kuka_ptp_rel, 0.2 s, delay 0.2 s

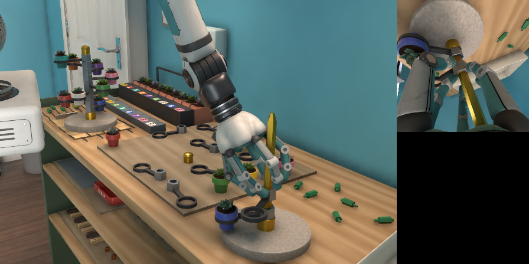R joints 5 32 125 -97 22 135, 564 -137 118, 36 -40 -84, 57 -61 54, 54, tips 0 -35 146, 20 -4 152, 20 28 146, -20 28 146, -19 -4 152. Torso joints 804. Camera 160 -844 504, 33 89 -33, 94 -35 0

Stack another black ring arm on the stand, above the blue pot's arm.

PTP_REL {A1 -0.05, A2 0.13, A3 0.02, A4 -0.29, A5 0.05, A6 0.36}
